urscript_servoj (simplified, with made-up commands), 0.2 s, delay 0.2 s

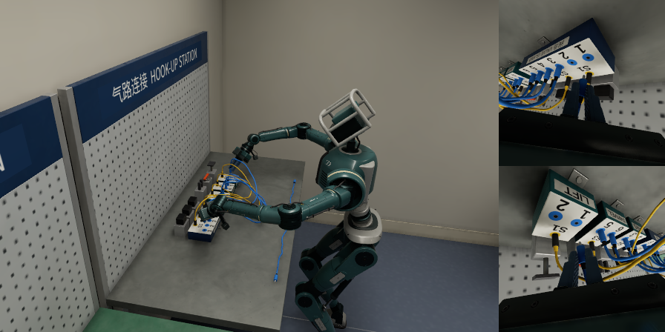R joints 90 50 -96 77 109 -43 -28, 641 -232 118, 49 49 -72, -72 69 -2, 12. L joints 91 53 -99 73 118 -45 -37, 638 283 117, 48 -49 -73, 71 70 0, 11. Torso joints 351. Base. Camera 183 1665 1101, 17 -88 -44, -98 -20 3
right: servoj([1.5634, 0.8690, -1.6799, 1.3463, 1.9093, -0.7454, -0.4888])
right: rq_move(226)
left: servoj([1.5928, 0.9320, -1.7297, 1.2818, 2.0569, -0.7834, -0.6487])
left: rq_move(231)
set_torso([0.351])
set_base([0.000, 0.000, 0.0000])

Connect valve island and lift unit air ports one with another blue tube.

right: servoj([1.5214, 0.8593, -1.6768, 1.3286, 1.9147, -0.7115, -0.5161])
right: rq_move(255)
left: servoj([1.5754, 0.9270, -1.7603, 1.2737, 2.0887, -0.7333, -0.6806])
left: rq_move(255)
